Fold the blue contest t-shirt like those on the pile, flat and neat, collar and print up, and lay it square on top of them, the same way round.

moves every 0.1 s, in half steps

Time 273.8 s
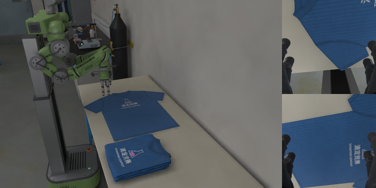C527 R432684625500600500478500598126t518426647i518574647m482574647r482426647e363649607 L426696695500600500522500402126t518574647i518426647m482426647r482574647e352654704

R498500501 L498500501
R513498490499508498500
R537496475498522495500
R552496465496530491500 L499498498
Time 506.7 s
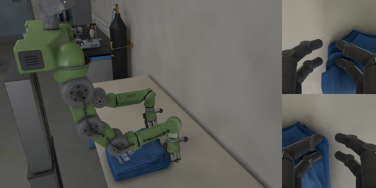C527 R541727492503599512535510407021t518481647i518518647m482518647r482478646e469664451 L516727559509599495535492407022t518519646i518481646m482481647r482521646e437655539

hold
Rr500502500
Rr500504501
Lr500500501
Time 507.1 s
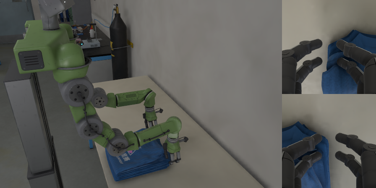C527 R541727492503599512535510407022t518481647i518519647m482519647r482479647e469664451 L516727559509599495535492407023t518520646i518481646m482480647r482523646e437655539

hold
Rr500502500 Lr500499501
Rr500502500 Lr500499500
R499492498 L500494500r500498500
R499482498r500502500 L500484500
R500476500 L500476500r500498500
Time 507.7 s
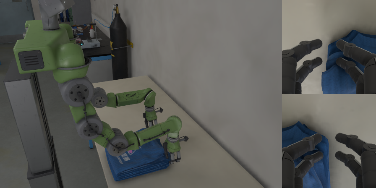C527 R541726492503599512535510407022t518481647i518519647m482519647r482481647e469664451 L516726559509599495535492407023t518520646i518481646m482480647r482522647e437655539

R500474500r500500499 L500474500
R499474503497500499500t500495500i500505500m500505500r500494500 L501474497501500502500t500506500i500494500m500494500r500505500
R498474510496500500500t500494500i500506500m500506500r500493500 L504472494
R499472513496500502500t500496500i500505500m500505500r500495500 L506474489502500504500
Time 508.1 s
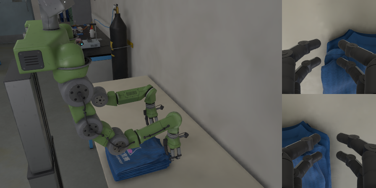C527 R541721493503599511535509407027t518478647i518521647m482521647r482479647e470663452 L517720559509600495535492407028t518523646i518478646m482478647r482523647e437653539

R499472513496500502500t500493500i500508500m500508500r500492500 L508474488t500507500i500492500m500493500r500507500
R497474512496500502500t500496500i500504500m500504500r500496500 L508474490502500504500t500504500i500495500m500495500r500504500
R497474512496500502500t500491500i500508500m500509500r500491500 L506474489502500504500t500509500i500491500m500491500r500509500
R497472512496500502500t500497500i500503500m500503500r500497500 L508472488502502504500t500503500i500496500m500496500r500504500
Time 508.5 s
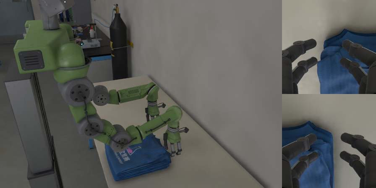C527 R541714496502600507535506406042t518471647i518529647m482529647r482471647e472661455 L519714557506600496535495407045t518530647i518470647m482470647r482530647e440651539

R497472512496500502500t500493500i500508500m500508500r500492500 L508472488502502504500t500507500i500492500m500493500r500508500
R499474513496500500500t500497500i500504500m500503500r500497500 L506472489502500504500t500503500i500496500m500497500r500504500
R499474512494500501500t500492500i500509500m500508500r500492500 L507472490502500504500t500508500i500492500m500492500r500508500
R497472512t500497500i500504500m500504500r500496500 L508474490502500504500t500504500i500496500m500496500r500504500
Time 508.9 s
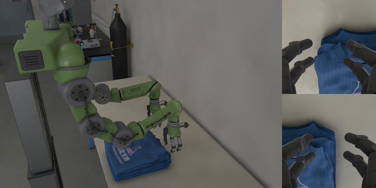C527 R541709499501600504534503406055t518464647i518536647m482535647r482465647e474658458 L521709554503600498535497406058t518537647i518463647m482464647r482537647e443648538

R498472514496500502500t500492500i500508500m500508500r500492500 L508474488502500504500t500508500i500492500m500492500r500508500
R497474512t500497500i500503500m500504500r500496500 L506474489502500504500t500503500i500496500m500496500r500504500
R497474512496500502500t500492500i500508500m500508500r500492500 L507472490502500504500t500508500i500492500m500492500r500508500
R498480510t500489500i500511500m500512500r500488500 L505478491t500511500i500489500m500488500r500511500
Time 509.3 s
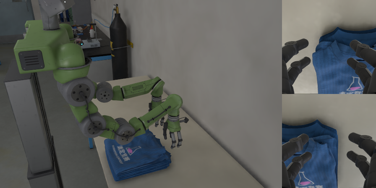C527 R541703502500600501534501406069t518458647i518542647m482542647r482458647e477655460 L522703552500600499535499406072t518544647i518456647m482457647r482544647e446645537

R500488504498500501500t500484500i500516500m500516500r500484500 Lt500516500i500484500m500484500r500516500
Rt500486500i500515500m500515500r500485500 Lt500512500i500487500m500487500r500513500
Lt500507500
R497500497
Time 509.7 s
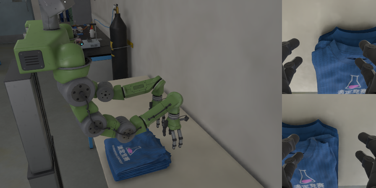C527 R541702503500600500534500406103t518440647i518559647m482559647r482441647e477654461 L523702552500600499535499406103t518560647i518441647m482441647r482559647e447644537

hold
Rt500503500 Lt500497500i500501500
R497504497t500505500i500497500m500496500r500504500 L495504502t500495500i500504500m500503500r500497500
R494510496t500505500i500496500m500495500r500505500 L488510508t500495500i500505500m500505500r500496500
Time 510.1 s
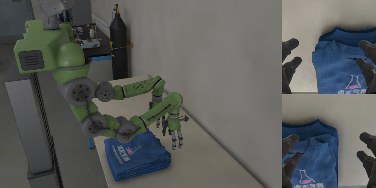C527 R541702502500600500534500406102t518442647i518560647m482560647r482440647e477655461 L523702552500600499535499406100t518558647i518441647m482441647r482559647e447644537

R493514494i500490500m500490500r500510500 L484514509t500496500m500509500r500491500
R493514494t500503500i500496500m500495500r500505500 L483516510t500497500i500505500m500504500r500496500
R490516493t500507500i500493500m500492500r500508500 L483516510t500492500i500510500m500507500r500493500
R490516493t500508500 L483516512t500492500i500511500r500491500
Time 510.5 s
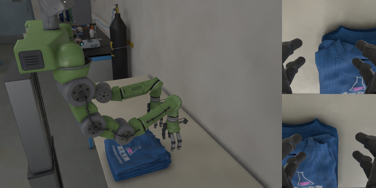C527 R540706501500600500534500406089t518447647i518553647m482552647r482448647e475657460 L519706554500600499535499406088t518552647i518448647m482448647r482553647e444646538

R492516493t500508500i500490500m500490500r500510500 L485516511t500492500i500512500m500510500r500490500
R493516494t500507500i500489500m500490500r500510500 L485516511t500494500i500505500m500511500r500490500
R493516494t500506500i500489500m500489500r500511500 L484516509t500494500i500505500m500511500r500489500
R493516494t500506500i500489500m500495500r500505500 L483516510t500494500i500506500m500510500r500495500
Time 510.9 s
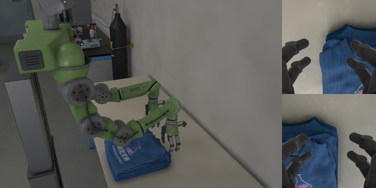C527 R539710500500600500534500406068t518457647i518541647m482540647r482460647e474658459 L517710557500600499535499406069t518543647i518458647m482460647r482540647e441648538

R492516493t500506500i500489500m500492500r500507500 L483516512t500494500i500511500m500510500r500493500
R492514493t500509500i500495500m500495500 L485514511t500490500i500510500m500505500r500495500
R493510494t500505500i500495500m500495500r500505500 L490510507t500495500i500505500m500505500r500495500
R497504497t500505500m500495500r500505500 L495504502t500495500i500504500r500495500
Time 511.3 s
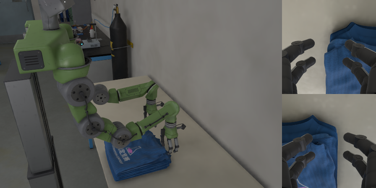C527 R537713499500600500534500406052t518465647i518533647m482534647r482465647e472660458 L514713559500600499535499406051t518534647i518467647m482467647r482534647e439650539

Rt500502499i500495499m500496499r500504499 Lt500497499i500506499m500507498r500493498
Rt500509498i500487497m500487497r500513497 Lt500499500i500501500m500501500r500498500
Rt500503500i500499500m500498500r500503500 Lt500499500i500501500m500501500r500498500
R497502493508500499500i500500501 L496500500497500497500t500499500i500502500m500502500r500498500
